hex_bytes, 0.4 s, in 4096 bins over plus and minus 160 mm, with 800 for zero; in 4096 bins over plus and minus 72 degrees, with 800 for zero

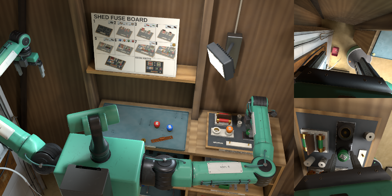R 520 1326 1114, -1 100 0, 11 0 -99, 42. L -606 1045 1276, 0 100 0, 99 0 -15, 110. Base. Camera 1387, -1 69 72, 100 2 0

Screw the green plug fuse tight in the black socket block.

7FF80180080780A802FFF800800800800800800000800800800
